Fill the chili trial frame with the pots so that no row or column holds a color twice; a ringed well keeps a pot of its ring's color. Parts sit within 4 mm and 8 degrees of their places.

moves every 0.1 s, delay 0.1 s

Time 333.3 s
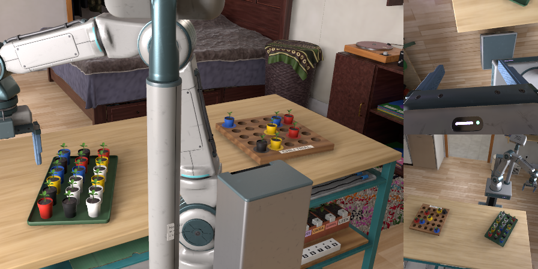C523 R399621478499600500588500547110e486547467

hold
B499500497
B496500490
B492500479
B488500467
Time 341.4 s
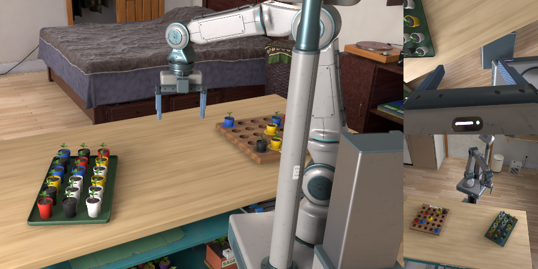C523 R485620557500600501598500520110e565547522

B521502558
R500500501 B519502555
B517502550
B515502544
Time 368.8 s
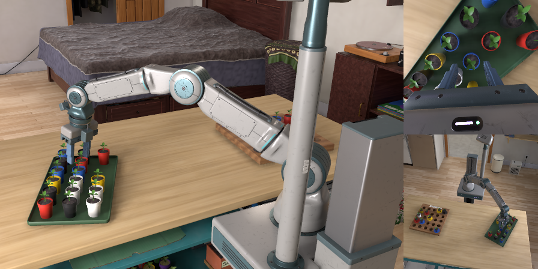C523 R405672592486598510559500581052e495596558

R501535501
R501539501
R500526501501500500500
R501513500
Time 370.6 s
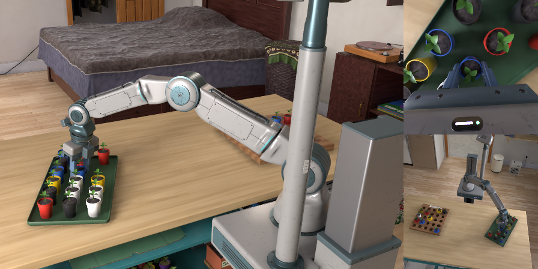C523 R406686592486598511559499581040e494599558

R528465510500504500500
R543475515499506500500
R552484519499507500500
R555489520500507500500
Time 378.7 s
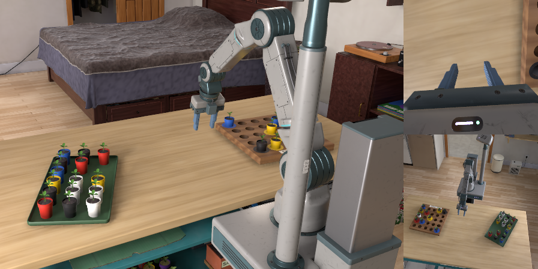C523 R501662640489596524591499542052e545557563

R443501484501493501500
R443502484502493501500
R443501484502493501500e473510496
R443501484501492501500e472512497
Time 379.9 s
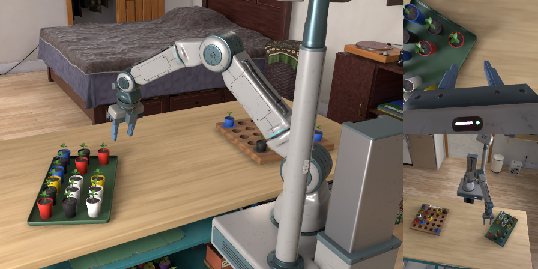C523 R431664618479595524574500567052e511577561

R443505484501493501500
R446510485501494501500
R457518488501495501500
R472521493501496502500
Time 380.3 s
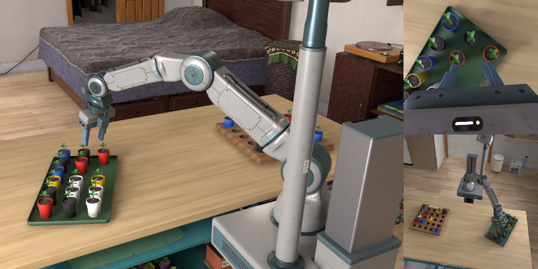C523 R408667611476594523567500574052e499592561

R487515497
R496506499
hold
hold
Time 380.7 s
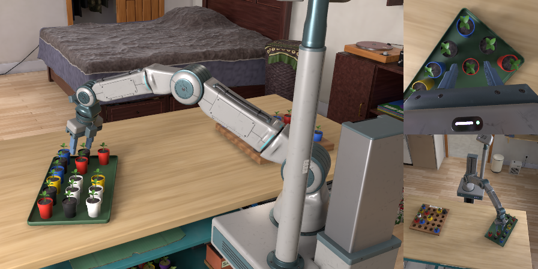C523 R403672609474594522565500576052e496596561

R501517500
R501534499
R501538499
R500525499
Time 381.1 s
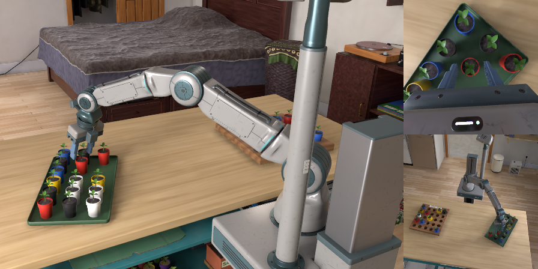C523 R403681609474594522565500576052e495599561

R501512499
hold
hold
R500499500500500500460
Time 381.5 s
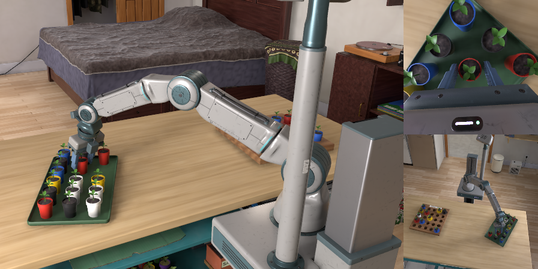C523 R403686609474594522565500576052e494601561

R500499500500500500460
R500500500500500500460
R500500500500500500490
R500500500500500500490
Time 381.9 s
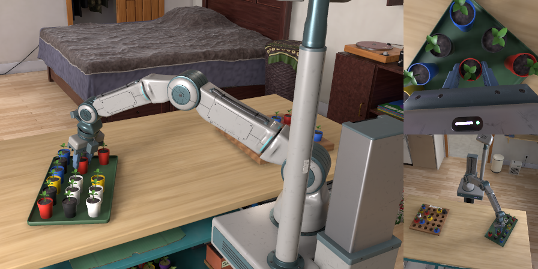C523 R403686609474594523565500576040e494601561

R500500500500500500490
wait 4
R500483500
R501465500
R503449502
R507448505
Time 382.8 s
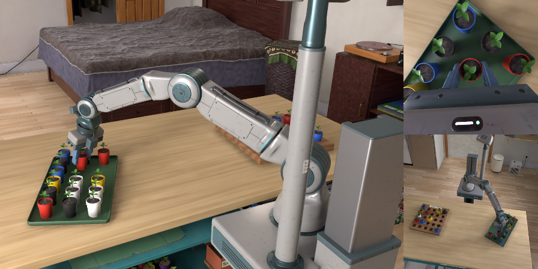C523 R404677609474594523565500576040e497595560

R518454513500501500500
R531464521500503499500
R542478529500504500500
R545488531500504500500
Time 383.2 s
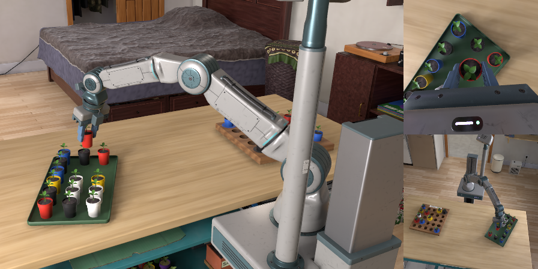C523 R412659615475594523567500574040e505584562

R547496532500504500500
R547497532500504500500
R547498533500504499500
R548498532500504499500
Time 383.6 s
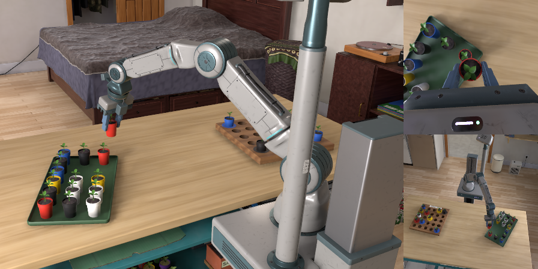C523 R431657629476594525571500570040e516576567

R547499532500504500500
R547498532500504500500
R547498533500504500500
R548498533500504500500
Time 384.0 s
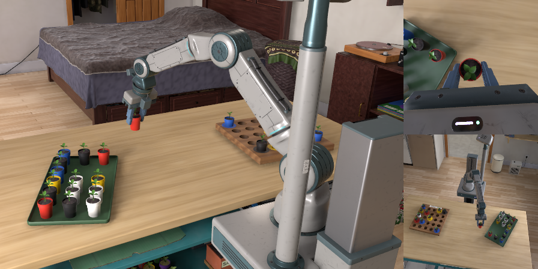C523 R450657643477594526575500566040e526571572

R548498532500504500500
R547498532500504500500
R547499532500504500500
R547499533500504500500
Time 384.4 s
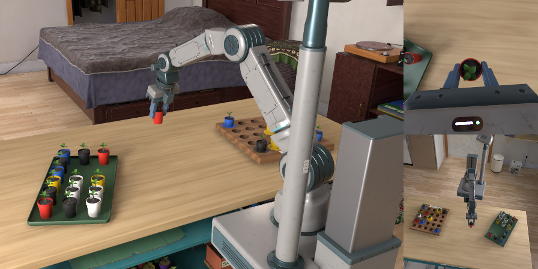C523 R470656657479594527579500562040e535570577

R547498533500504500500
R547498532500504500500
R547498532500504500500
R547498532500504500500
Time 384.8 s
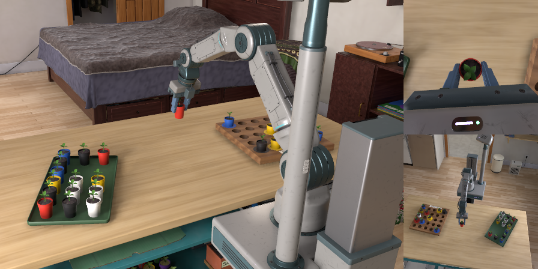C523 R489655671480594528582500557040e543570584

R547498533500504500500
R547498533500504500500
R547498533500504500500
R547499532500504500500
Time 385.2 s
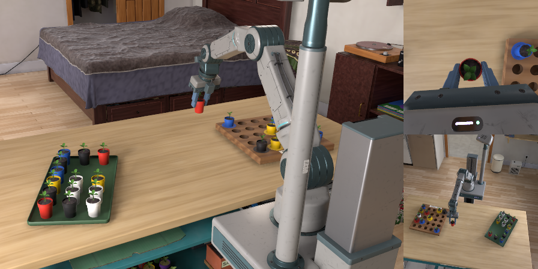C523 R505655684482594529585500553040e548573589

R547498533501504500500
R547498533501504500500
R547498533500504500500
R547500532500504500500
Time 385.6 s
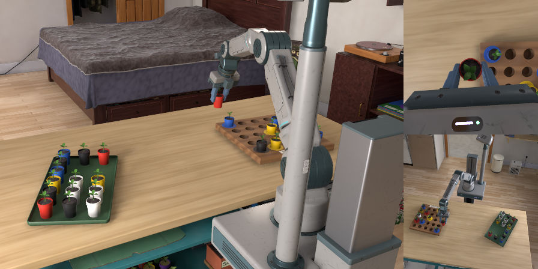C523 R527654699484594530588500547040e558580599

R547505532500504500500
R545511531501504500500
R536526526501503500500
R526538518
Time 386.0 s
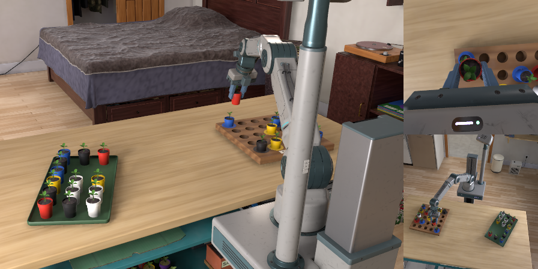C523 R543656711485594531590500543040e564589606

R513541509500501500500
R504535503
R500521500
hold
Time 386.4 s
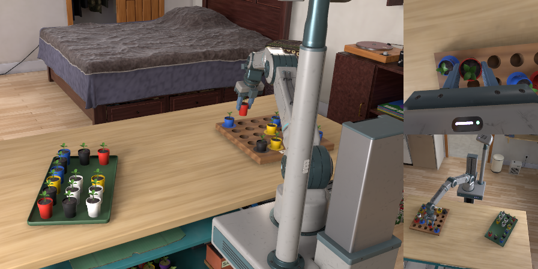C523 R550673716486594531591500541040e567599612

hold
hold
R500510499
R501521499
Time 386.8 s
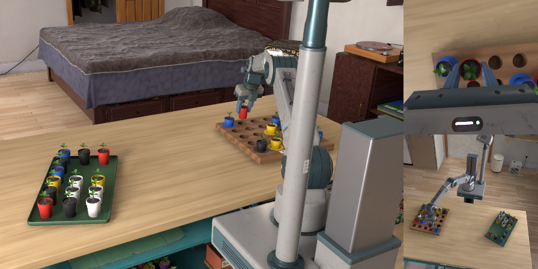C523 R550674716486594531591500541040e567599612

R501527499
R500524500500500500511
R500514500
R500506500
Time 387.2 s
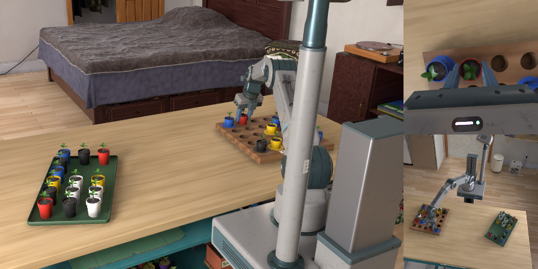C523 R550684716486594531591500541051e567603614

hold
hold
hold
R500482500
R499463500
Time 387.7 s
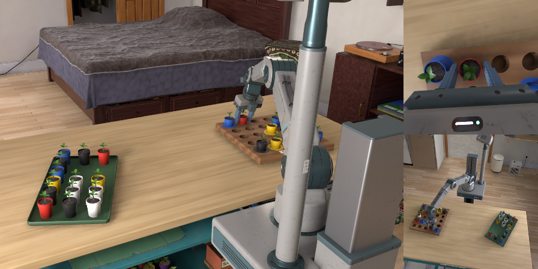C523 R550682716486594531591500541051e567602614

R497447498
R492447495500499500500
R478456488501497500500
R463469479501496500500
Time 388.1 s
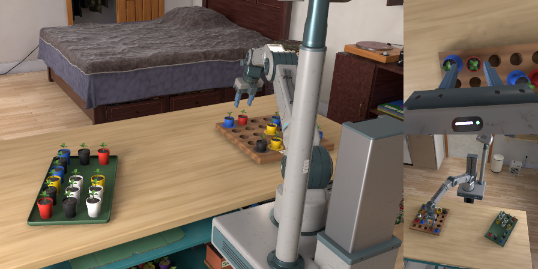C523 R547662714485594532590500543051e565592609

R453484473501495500500
R450494471501494501500
R449501471501494501500
R449502471501494501500
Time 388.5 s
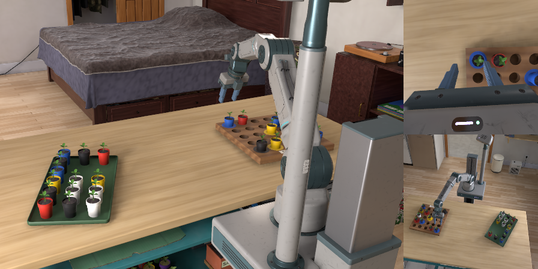C523 R527658702482593532587500550051e558581600

R448502470501493501500
R449503471501493501500
R449503471502494501500
R449503471502494501500
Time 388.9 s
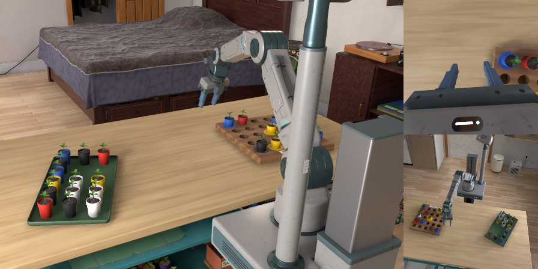C523 R506659689478592532582500557051e550576593

R449502470501494501500
R449502470501494501500
R448503470501494501500
R448503470501494501500
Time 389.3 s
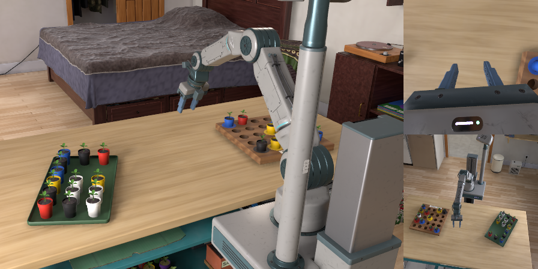C523 R485660676474591532577500564051e542574587

R449502471501494501500
R450502471501494501500
R449503471501494501500
R449503471501494501500
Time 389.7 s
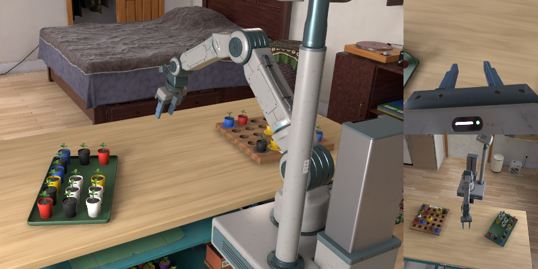C523 R464661664470590531571500571051e533574582

R449503471501494501500
R449502471501494502500
R449502471501494502500
R449503471501494501500
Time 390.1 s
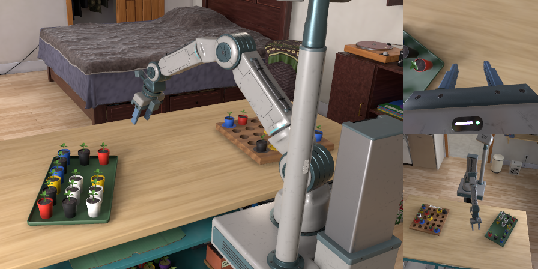C523 R443662651465589529565500576051e524577578

R449503471502494501500
R449502471502494502500
R449502471501494502500
R450504471501494502500
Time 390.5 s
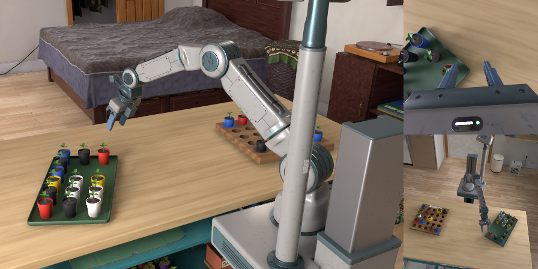C523 R422663638461588528558500582051e513583574

R450507471501493502500
R452511473501494502500
R462517479500496501500
R475522486500497501500
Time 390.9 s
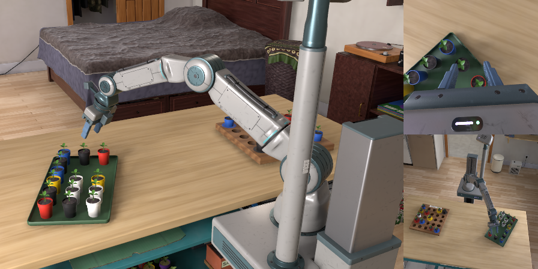C523 R404668627458587525551500586051e503594570

R489515494
R497506498
R500500500
hold
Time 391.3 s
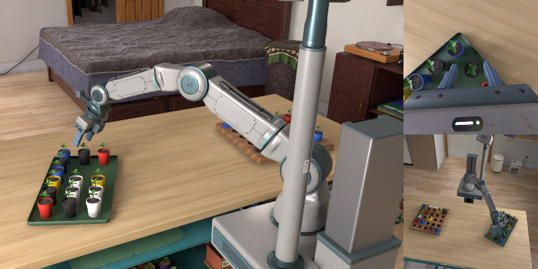C523 R401672625457587525550500587051e501597570

R501502501
R501517501
R501533501
R501536501
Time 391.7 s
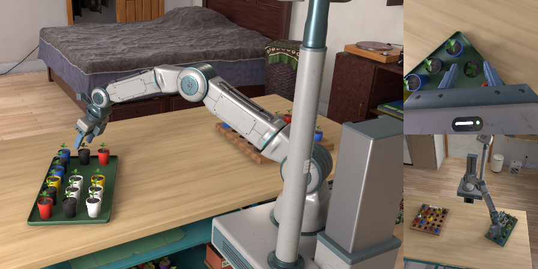C523 R401678625457587525550500587051e500599571

R501526501
R501512500
hold
hold
